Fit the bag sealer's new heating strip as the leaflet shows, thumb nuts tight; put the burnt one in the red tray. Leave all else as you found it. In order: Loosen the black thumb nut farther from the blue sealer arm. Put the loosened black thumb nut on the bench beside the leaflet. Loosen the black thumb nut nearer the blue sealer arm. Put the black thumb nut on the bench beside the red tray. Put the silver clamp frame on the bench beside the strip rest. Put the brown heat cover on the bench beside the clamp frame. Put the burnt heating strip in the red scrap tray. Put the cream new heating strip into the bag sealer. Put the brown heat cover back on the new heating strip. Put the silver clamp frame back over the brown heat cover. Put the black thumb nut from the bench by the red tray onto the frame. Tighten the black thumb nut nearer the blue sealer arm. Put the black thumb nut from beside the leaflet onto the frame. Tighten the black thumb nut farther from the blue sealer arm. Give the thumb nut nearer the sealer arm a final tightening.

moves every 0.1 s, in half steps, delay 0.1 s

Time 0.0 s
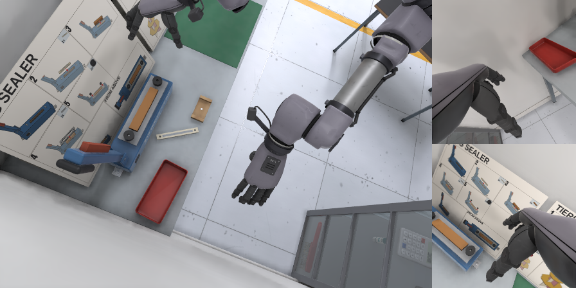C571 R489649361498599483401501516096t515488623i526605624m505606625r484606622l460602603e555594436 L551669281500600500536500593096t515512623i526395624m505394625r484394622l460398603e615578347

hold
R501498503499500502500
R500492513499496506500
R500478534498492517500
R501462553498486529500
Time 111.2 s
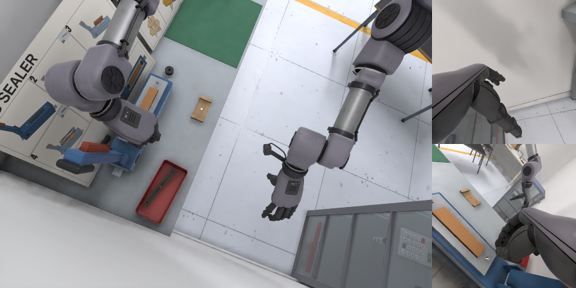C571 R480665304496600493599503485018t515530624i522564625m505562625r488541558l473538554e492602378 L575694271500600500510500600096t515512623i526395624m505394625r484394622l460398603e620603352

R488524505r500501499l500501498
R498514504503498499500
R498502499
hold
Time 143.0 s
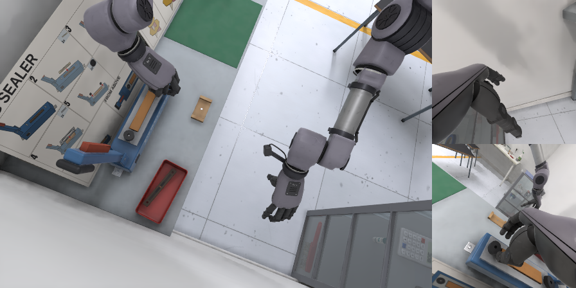C571 R493672343500600500593500464039t510520624i523574625m505574626r489540566l473538559e481597424 L575694270500600500510500600096t515512623i526395624m505394625r484394622l460398603e620603352

R532502517t506501500
R535502503t505504500
R533500486t503506500
R528498474t500508499
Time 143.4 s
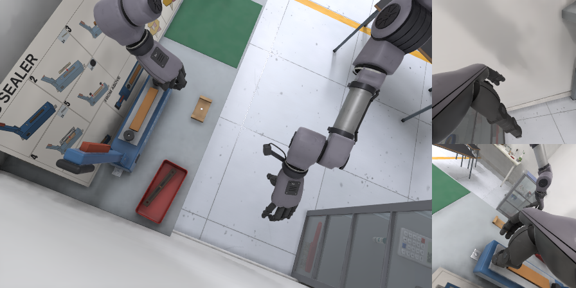C571 R498672347500600500593500463046t517513625i523574625m505574626r489540566l473538559e482597428 L575694271500600500510500600096t515512623i526395624m505394625r484394622l460398603e620603352

R513498464t498509499
R494500460t495508499
R474498468t494504500
R465500486t495500500
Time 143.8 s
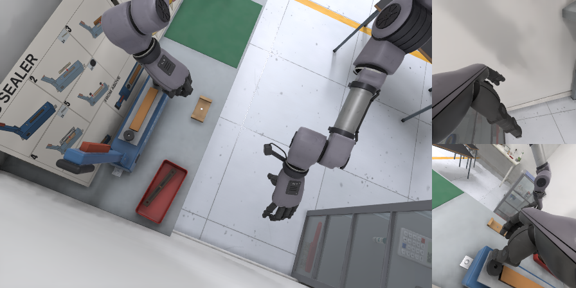C571 R501672342500600500593500463036t520522624i523574625m505574626r489540566l473538559e487602424 L576694271500600500510500600096t515512623i526395624m505394625r484394622l460398603e620603352

R466500504t497498500
R468502517t498495501
R470500531t500494501
R471500541t501492501
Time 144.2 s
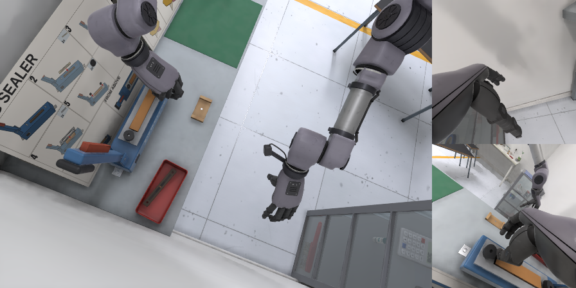C571 R494672340500600500593500464032t512527623i523574625m505574626r489540566l473538559e483600422 L575694270500600500510500600096t515512623i526395624m505394625r484394622l460398603e620603352

R484500534t504493501
R496502516
Rt502500500
hold
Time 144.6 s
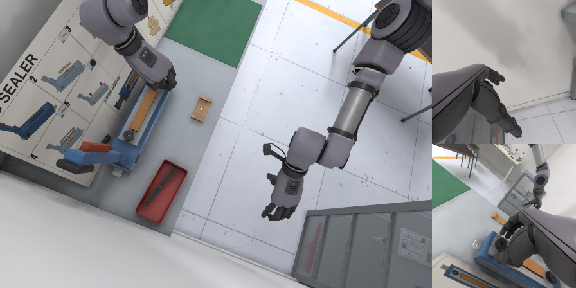C571 R491672346500600500593500464040t514519624i523574625m505574626r489540566l473538559e478594426 L575694271500600500510500600096t515512623i526395624m505394625r484394622l460398603e620603352

R502500501
R518500505t500501500
R536500508
R542502507
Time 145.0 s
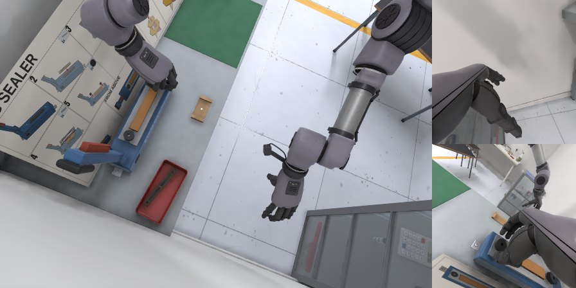C571 R492672346500600500593500463039t515520624i523574625m505574626r489540566l473538559e479595426 L575694270500600500510500600096t515512623i526395624m505394625r484394622l460398603e620603352

R539500498
R534500484t500506500
R529500472
R512498461t498508499
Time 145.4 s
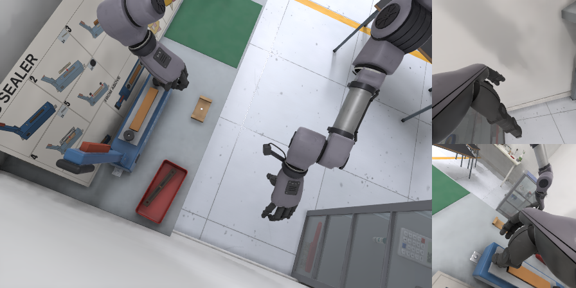C571 R498672347500600500593500463044t516515625i523574625m505574626r489540566l473538559e484599428 L575694271500600500510500600096t515512623i526395624m505394625r484394622l460398603e620603352

R493498458t496506499
R474498468t495502499
R465500488t498499500
R463500505t500497500
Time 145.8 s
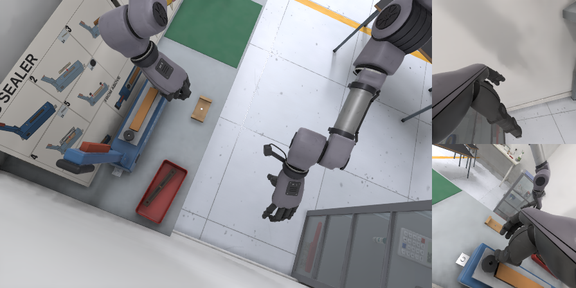C571 R500672340500600500593500463035t515524624i523574625m505574626r489540566l473538559e487603422 L575694270500600500510500600096t515512623i526395624m505394625r484394622l460398603e620603352

R466500516t501497501i500498500m500498500
R469500533t502499501
R473500542t503506499i500495499m500495498r500500498l500500499
R485502533t503496501i500498500m500499500r500500501l500499500
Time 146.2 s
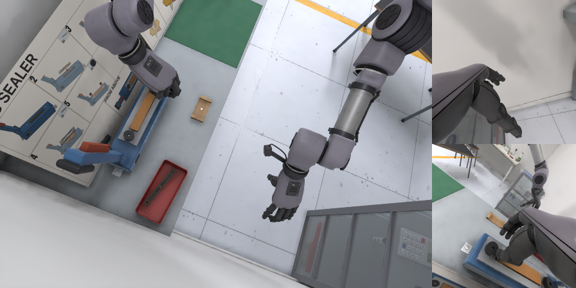C571 R494672340500600500593500464032t513526623i523573625m505573626r489540566l473538559e481598423 L575694270500600500510500600096t515512623i526395624m505394625r484394622l460398603e620603352

R496502516t504496501r500500501
Rt502494501m500501501r500500501l500500501
Rt500498500
R499500502500494500500t499500500
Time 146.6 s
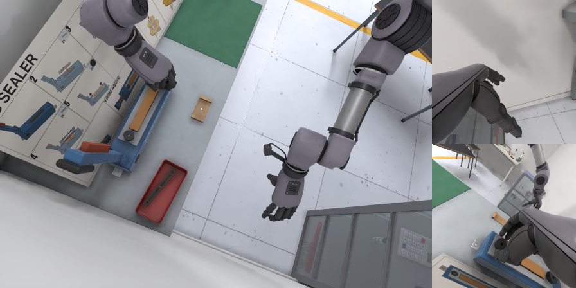C571 R491672346500600500593500464033t516523625i523571625m505571625r489540566l473537559e478594426 L575694270500600500510500600096t515512623i526395624m505394625r484394622l460398603e620603352

R500502504500458500500
R500502504500416500500t499502500i500498500m500498500
R500500500500392500500t500505500i499495500m500495500
R498498499502394501500t500505500i499495500m500495500
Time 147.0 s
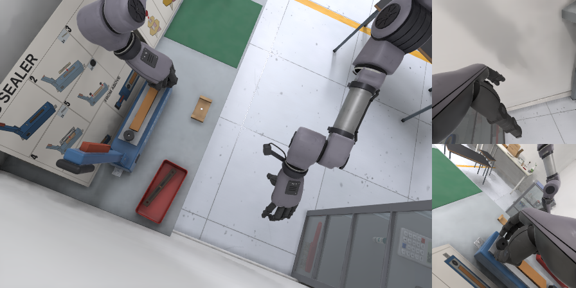C571 R490672347500600499600500490032t515523625i523570625m505570625r489540566l473538560e481598420 L575694271500600500510500600096t515512623i526395624m505394625r484394622l460398603e620603352

R500498500502430501500t500505500i499494500m500495500
Rt499500500i499494500m500495500
Rt500499500i499494500m500495500
Ri500498500m500497500
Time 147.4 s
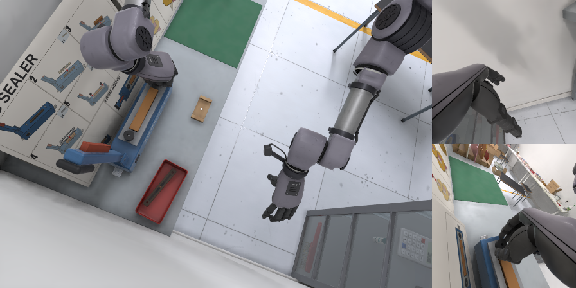C571 R490672346500600499592500540023t515526625i522563626m505564626r489540566l473538560e490606409 L575694270500600500510500600096t515512623i526395624m505394625r484394622l460398603e620603352

R498500499502506501500t502516496i500494498m500494497r500500499l500500499
R498502499500542500500t503530490i499488495m500489494r500500497l500500497
R500502500500584500500t504538484i499482493m500484492
R502500501500604500500i499482492r500500497
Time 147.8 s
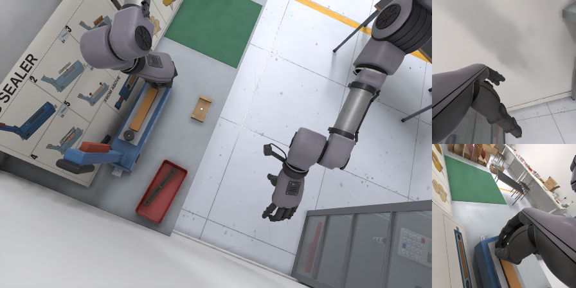C571 R490672346500600500596500529019t515528624i522562626m505562625r489540565l473538559e488605411 L575694270500600500510500600096t515512623i526395624m505394625r484394622l460398603e620603352

R503500499500612500500i498481492m500483492r500500497l500500498
R503500499498612499500l500500498
R503500499497610501500r500500497l500500498
R501500498497610501500r500501497l500500498
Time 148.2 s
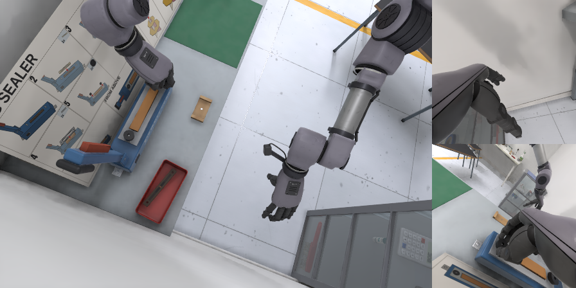C571 R491672346500600501589501455018t514530624i522561625m505562625r489540561l473538556e478593428 L575694270500600500510500600096t515512623i526395624m505394625r484394622l460398603e620603352

R501500498498610499500
R502500496498612499500t507535485r500501497l500501498
R502500496497604501500
R501498498496570503500
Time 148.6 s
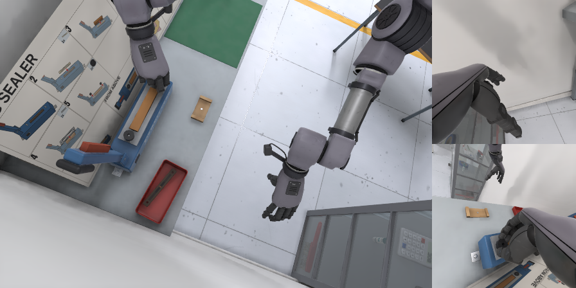C571 R491672346501600501534501406018t511529624i522561625m505563625r488541558l473538554e486594443 L575694270500600500510500600096t515512623i526395624m505394625r484394622l460398603e620603352

R501498498499530502500t511535485r500501499l500501498
hold
Rt513535484r500502499
R499498497499508502500
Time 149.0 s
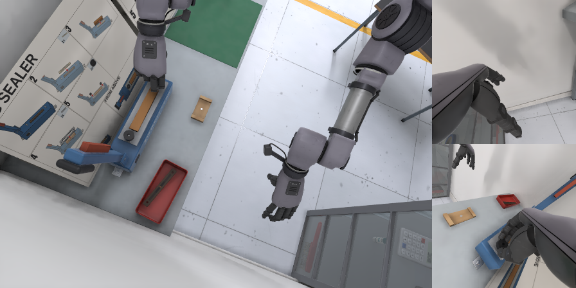C571 R491672346500600500503500400018t510529624i522561625m505563625r488542556l472539552e497599447 L575694270500600500510500600096t515512623i526395624m505394625r484394622l460398603e620603352

R496500498499546502500
R495500497500580500500t504533485m500482491l500501500
R496498498500566500500
R496498500501532503500
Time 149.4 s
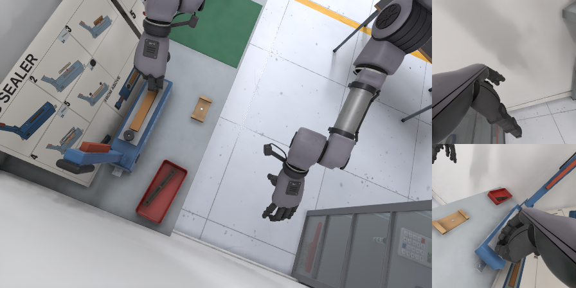C571 R492672345500600500484500401015t518532624i522559625m505563625r488543555l472539551e506604447 L575694270500600500510500600096t515512623i526395624m505394625r484394622l460398603e620603352

Rt505533485i499486494m500480490
hold
R493498501500508500500
R493500501500546500500
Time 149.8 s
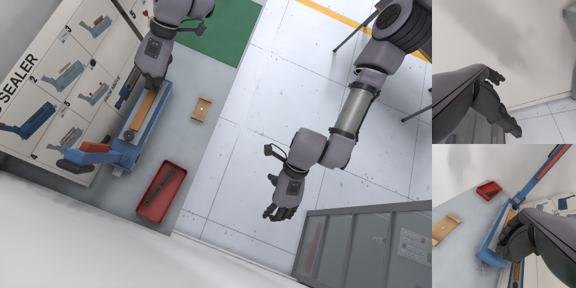C571 R492672345500600500463500407015t516531624i521558624m505563625r488543555l472540551e512606447 L576694270500600500510500600096t515512623i526395624m505394625r484394622l460398603e620603352

R493500501502580501500
R493498501501566503500
hold
Rt499526487i499489496m500481491
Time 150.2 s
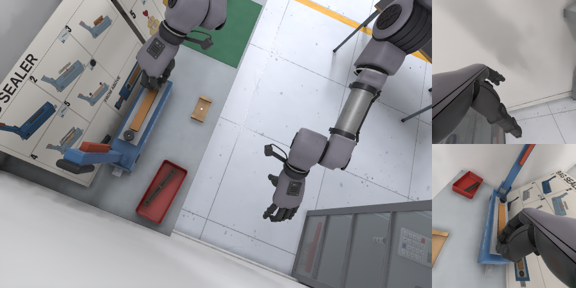C571 R492672344501600499433500426010t518535623i521556623m505564625r488544555l472540551e523612442 L576694270500600500510500600096t515512623i526395624m505394625r484394622l460398603e620603352

Rt497520490
R497504514t498520490m500485493
Rt496510495i500495498m500491496r500499503l500499502
Rt494492502i501508501m500504500r500499505l500499504
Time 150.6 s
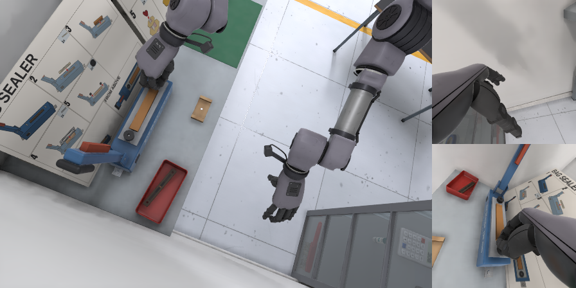C571 R491671343500600499429499430000t522545620i521554623m505559624r488544555l472540551e524612441 L575694270500600500510500600096t515512623i526395624m505394625r484394622l460398603e620603352

Rt493479504i502516502m500512501r500497508l501498507
Rt492475504i501516501m500513501r500499506l501498506
Rt490471504i501511501m500510501r500499505l500499504
R498504512t488474503r500499503l500500502
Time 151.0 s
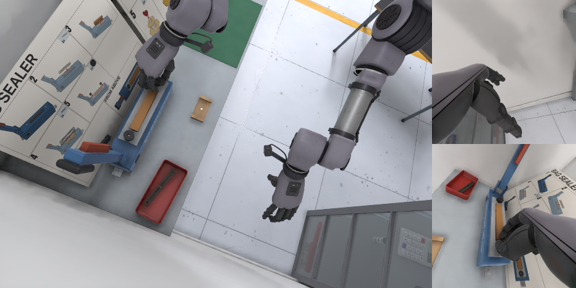C571 R491671343500600499429499430010t523541621i522565625m505566624r489541562l473538556e524612441 L575694270500600500510500600096t515512623i526395624m505394625r484394622l460398603e620603352

R500486504501496498500t494487500m500501500l500500501
R498470495500490500500t500502500
R492468482494468506500t503508500m500499500
R488474467490444510500
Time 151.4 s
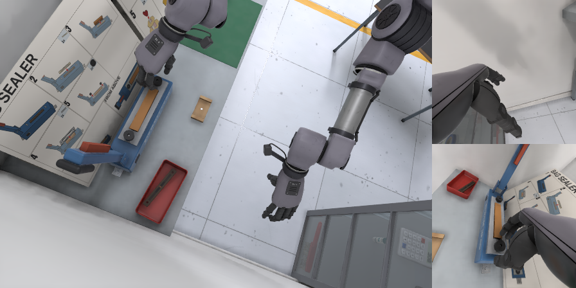C571 R491670345500600500430500429044t512513624i523572625m505573625r489540566l473538559e522611443 L575694270500600500510500600096t515512623i526395624m505394625r484394622l460398603e620603352

R484482458485430515500
R483488455484424517500
R483494455488422518500
R483496455490422522500
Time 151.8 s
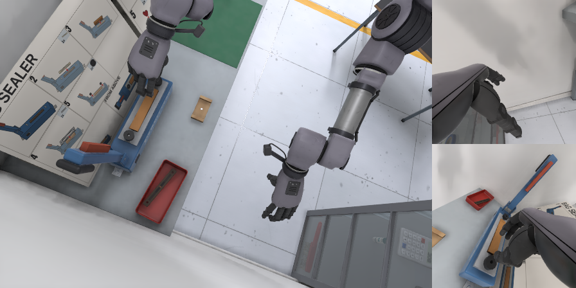C571 R488665337492599490469488406036t515521624i523572625m505572625r489540566l473538559e508606444 L575694270500600500510500600096t515512623i526395624m505394625r484394622l460398603e620603352

R482498454493424521500
R481498456499424520500
R480498453507424517500
R480500453514424512500
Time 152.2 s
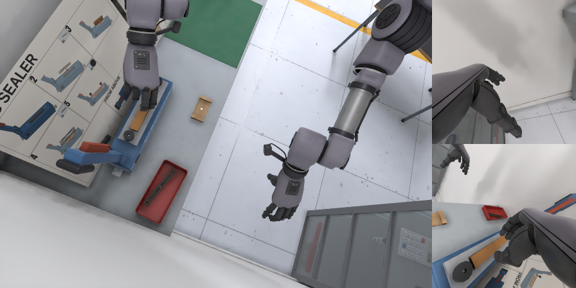C571 R484664327486597480524484404036t515521624i523572625m505572625r489540566l473538559e493601438 L575694270500600500510500600096t515512623i526395624m505394625r484394622l460398603e620603352

R481500451520422506500
R480500448521422502500
R479500446523422499500
R483502448525424495500
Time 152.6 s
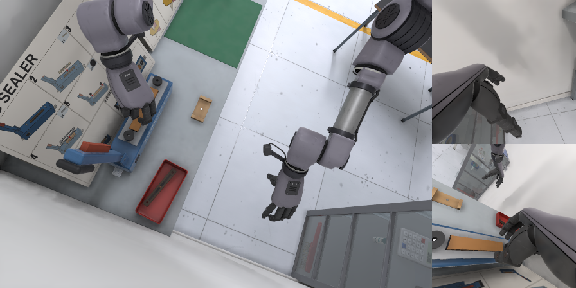C571 R479665318488598485571497430036t515521624i523572625m505572625r489540566l473538559e482600418 L575694270500600500510500600096t515512623i526395624m505394625r484394622l460398603e620603352

R482506449524426493500
R483510452521434491500
R490514463515448492500
R499518477509462496500
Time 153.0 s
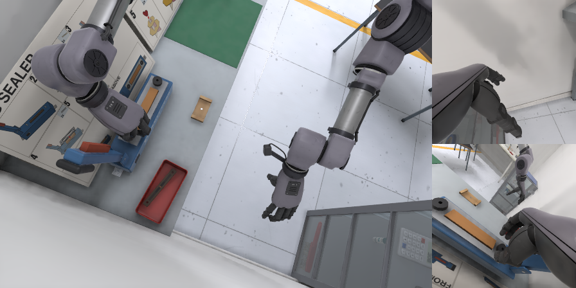C571 R475667309498600496596501472036t515521624i523572625m505572625r489540566l473538559e488601384 L575694270500600500510500600096t515512623i526395624m505394625r484394622l460398603e620603352

R501518494504480500500
R501510498
R500504500502498501500
hold
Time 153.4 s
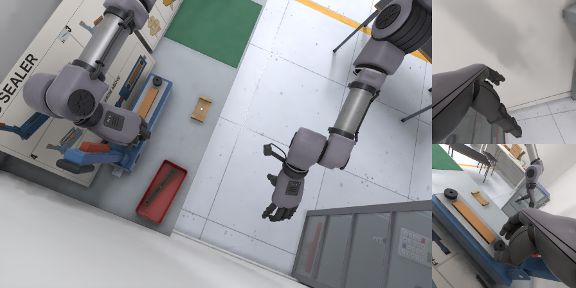C571 R475670306500600500599500490036t515521624i523572625m505572625r489540566l473538559e492597368 L575694270500600500510500600096t515512623i526395624m505394625r484394622l460398603e620603352

hold
R499506502i500499500
R499512502t500503500i500497500m500497500
R500512500t500504500i500495500m500496500
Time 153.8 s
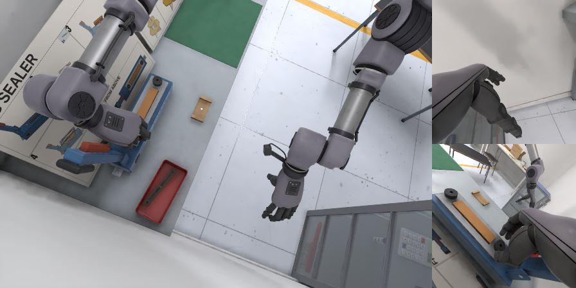C571 R475670306500600500600500490036t515521624i523572625m505572625r489540566l473538559e493597367 L575694270500600500510500600096t515512623i526395624m505394625r484394622l460398603e620603352

R500508500t500504500i500495500m500495500
Rt500504500i500495500m500495500
Rt500504500i500495500m500495500
Rt500504500i500495500m500495500
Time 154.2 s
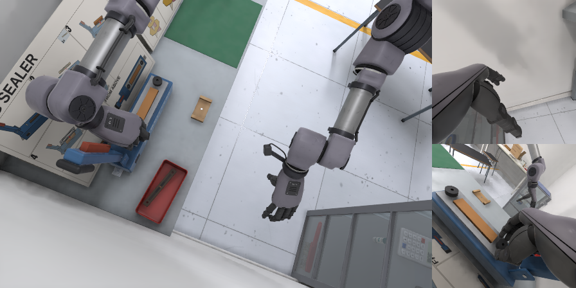C571 R475672306500600500599500490026t515526624i522566625m505566625r489540566l473538559e493597366 L575694270500600500510500600096t515512623i526395624m505394625r484394622l460398603e620603352

Rt500499500i499495500m500495500
R500500500500508500500i499494500m500501500
R498502499500542500500t501508498i500496499m500497498
R498502499500578500500t502524493i499491496m500491496r500501498l500500498
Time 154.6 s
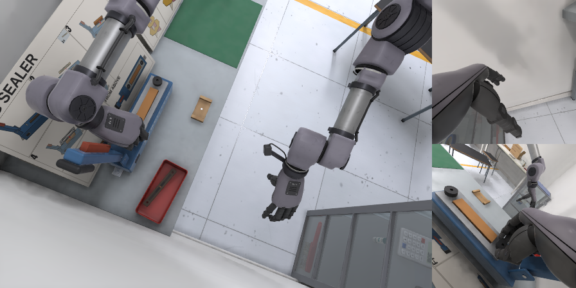C571 R475672306500600500599500488022t515525625i522562626m505563626r489540566l473538559e493597367 L575694270500600500510500600096t515512623i526395624m505394625r484394622l460398603e620603352

R500500500500598500500t504535486i499485493m500484493r500500497
R501500498497602501500t504534486i499483493m500482492l500500497
R500500496497604501500t506533486i499483493m500481491r500500497
R500498496497604501500r500500497l500500498
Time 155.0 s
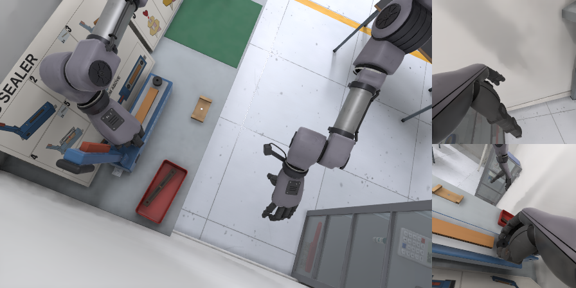C571 R475672306499600501575501434016t513531623i522560625m505564625r489540563l473538557e489604389 L575694271500600500510500600096t515512623i526395624m505394625r484394622l460398603e620603352

R498498495497604501500i499484494l500500498
R497498494497606501500t509533485i499485494r500500497l500500498
R496498495497604501500
R495498497499600502500t511534485m500480491r500501497l500501498
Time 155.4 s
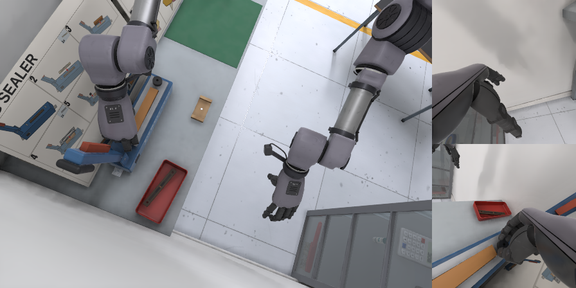C571 R476672305500600501521501402016t510530624i521558624m505564625r489540560l473538555e496610404 L576694270500600500510500600096t515512623i526395624m505394625r484394622l460398603e620603352

R495498497499566502500
hold
R491498500499506502500t514534485i499488495m500478490r500501499l500501498
hold
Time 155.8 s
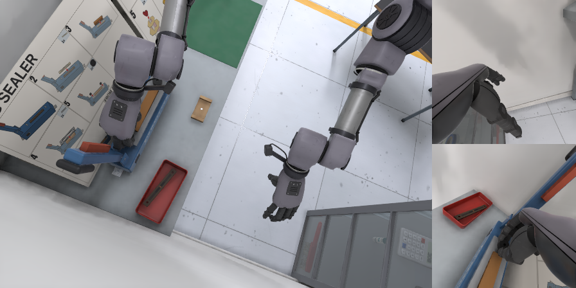C571 R477672305501600500467500406016t509530623i521557624m505565626r488541557l473539553e507615405 L576694270500600500510500600096t515512623i526395624m505394625r484394622l460398603e620603352

hold
R491498500502548501500t514535484r500501499l500501499
R491498500502586501500
R494498499501572503500
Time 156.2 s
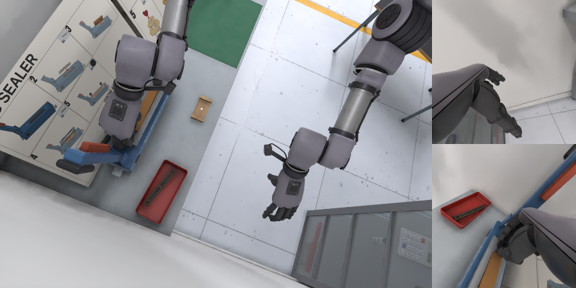C571 R476672305501600499465500406016t510530624i521558624m505565626r488542557l472539551e509616404 L576694270500600500510500600096t515512623i526395624m505394625r484394622l460398603e620603352

R492500502501530503500t508533485i499486495m500475488
R492502511t497521490i499488495m500480491
Ri499486494
Rt497515492i499484493
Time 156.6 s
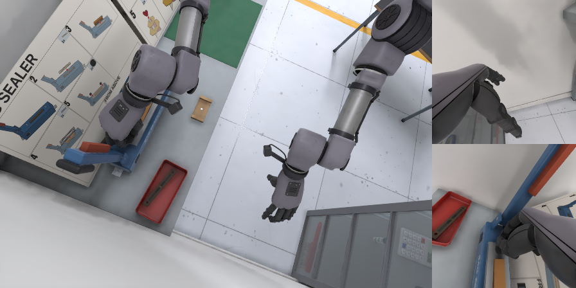C571 R474671303499600499431499428000t522549618i521556624m505556623r488543556l472540551e515618400 L575694270500600500510500600096t515512623i526395624m505394625r484394622l460398603e620603352

Rt498506497i499490496m500493496r500499502l500499502
Rt497488504i500503500m500505501r500499505l500499504
R509510509504498497500t496476506i501512501m500513502r500496507l501498508
R508508506503490499500t496475506i501512501m500515502r500498507
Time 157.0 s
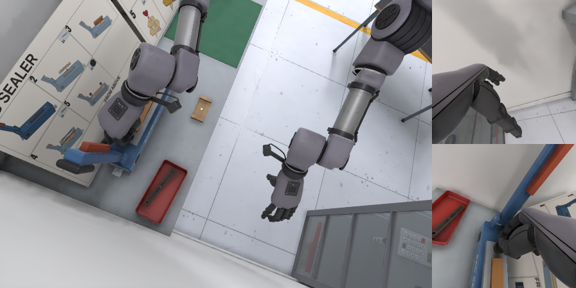C571 R474671304499600499431498428000t519548619i521557625m505556623r488542558l472539552e515618401 L575694270500600500510500600096t515512623i526395624m505394625r484394622l460398603e620603352

R503510506503454499500t496473506r500499506
R503512511504414497500t497489505i500497500m500498501l500500502
R502514513504390497500t498496504m500497501
R502516510503388499500t498497503i499494500
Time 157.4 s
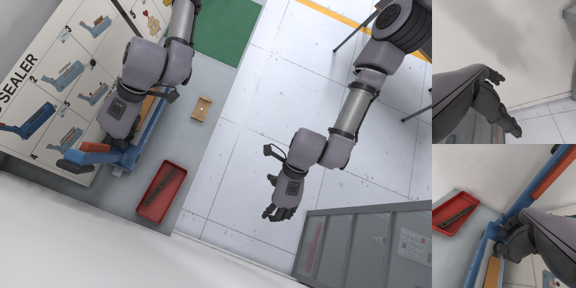C571 R475670304499600499455499411016t517536622i522568626m505567625r489540566l473538559e509616404 L575694270500600500510500600096t515512623i526395624m505394625r484394622l460398603e620603352

R501516512500426500500t497499502i499495500m500494500
R499516511500466500500t496498502i499495500m500495500
R500516509t495497502i499494500m500495500
Rt495497502i499494500m500494500
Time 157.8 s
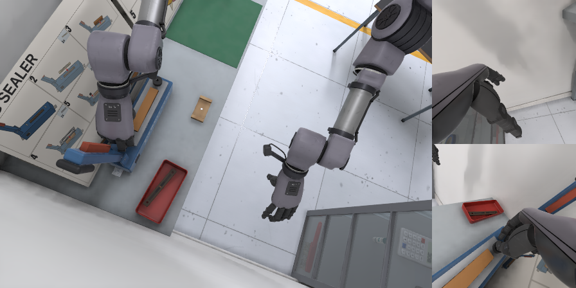C571 R475670304499600499506499400003t520542623i522560626m505561626r489540566l473538560e497611405 L575694270500600500510500600096t515512623i526395624m505394625r484394622l460398603e620603352

Rt495498502i499494500m500495500
Rt495499502i499494500m500494500
R499518506502504501500t495500501m500499499
R499520506502538501500t496507497i499492497m500493496r500500499l500500499
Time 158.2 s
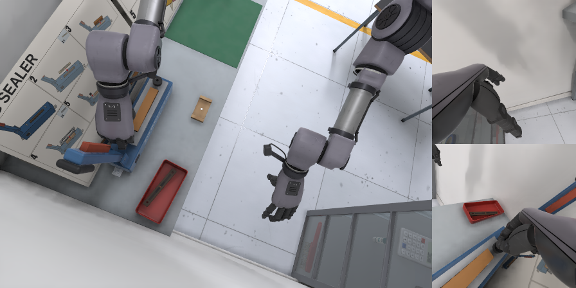C571 R475670304500600499506499400000t520543624i521555627m505556627r489540566l473538560e497610405 L575694270500600500510500600096t515512623i526395624m505394625r484394622l460398603e620603352

R501520507502580501500t498520489i499486493m500487492r500500497l500500497
R503520506502608501500t500532481i498480489m500481489
R503518506502612501500t502530482i498481490r500500497
R504514509502580501500t504525485r500500497l500500498
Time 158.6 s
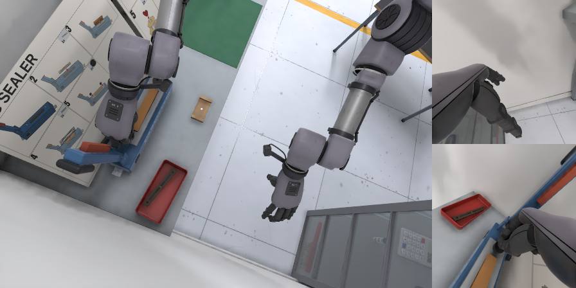C571 R475670304500600499470500405000t517546622i521554626m505557626r489540564l473538558e507615404 L575694270500600500510500600096t515512623i526395624m505394625r484394622l460398603e620603352

R505512512502536501500l500500498
Rt505522487r500500497l500500498
Rr500500497l500500498
Ri498480491m500483491l500501498
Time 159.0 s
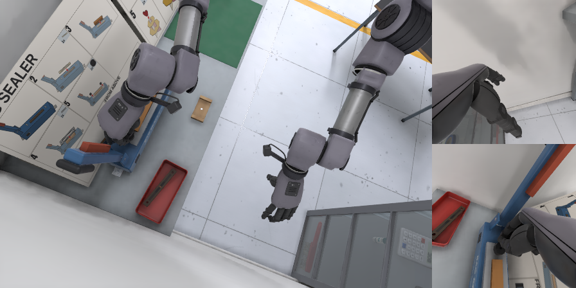C571 R474670303499600498431498428000t514550620i521554626m505555625r489540561l473538555e515618400 L575694270500600500510500600096t515512623i526395624m505394625r484394622l460398603e620603352

R508498511t503511494i499490495m500492495r500501500l500500499
R509478514t501481504i501515501m500516501r500500504l500500503
R514442521487500507500t500455505i503535501m500534501r500499506l500499505
R518412530470500518500t500451504m500534502r500499506l500499505
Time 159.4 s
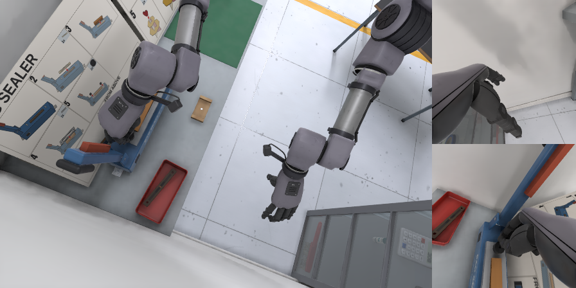C571 R475668304499600499431499428000t515548620i521557626m505556624r489540560l473538554e515618401 L575694270500600500510500600096t515512623i526395624m505394625r484394622l460398603e620603352

R530410555456500527500i503526498m500526499r500500504l500500503
R544424578453500529500i501511498
R557446596464498521500l500500501
R561466603
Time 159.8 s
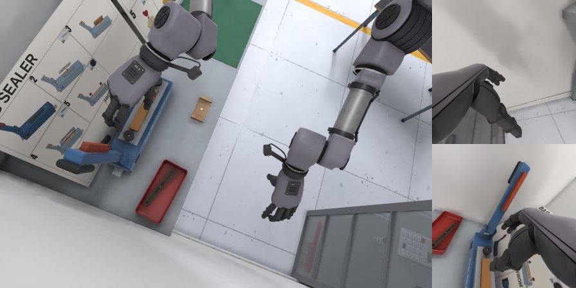C571 R480651313483595474433469433077t515501625i525592626m505593625r489540566l473538559e519617423 L575694270500600500510500600096t515512623i526395624m505394625r484394622l460398603e620603352

R549490583495498502500
R534508559
R519514533
hold
